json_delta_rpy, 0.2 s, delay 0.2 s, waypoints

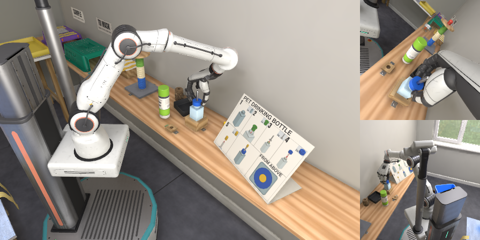R 535 245 159, 1 2 -100, -73 68 0, 46, tips 21 33 176, 33 101 178, 9 100 177, -14 57 94, -30 56 84. Base. Camera 467 -821 838, -2 80 -60, 100 2 0

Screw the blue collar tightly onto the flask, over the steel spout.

{"arm": {"position": {"x": -0.5, "y": -0.9, "z": -2.6}, "rotation": {"roll": -1.2, "pitch": 1.1, "yaw": -8.6}, "grip": 0.26, "thumb": {"thumb_x": 0.0, "thumb_y": 3.0, "thumb_z": 0.0}, "index": {"index_x": 0.0, "index_y": -4.0, "index_z": 0.0}, "middle": {"middle_x": 0.0, "middle_y": -6.6, "middle_z": 0.0}, "ring": {"ring_x": 0.0, "ring_y": 0.1, "ring_z": -0.8}, "little": {"little_x": -0.3, "little_y": 0.7, "little_z": -0.4}}, "base": {"forward": 0.3, "left": -0.3, "turn_left": 0.0}}
